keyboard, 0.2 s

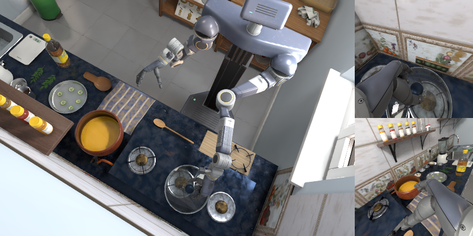R -71 1053 575, -7 64 -76, -100 -6 4, 96, tips 15 -12 123, 21 106 124, 4 106 125, -13 107 122, -28 104 102. L 160 1177 59, -58 81 0, -16 -12 98, 42, tips 15 -7 125, 15 -86 126, 6 -44 74, -10 -41 66, -22 -40 59. Base. Camera 1386, 7 93 35, 100 -7 0

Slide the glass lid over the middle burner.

L> a2 f1
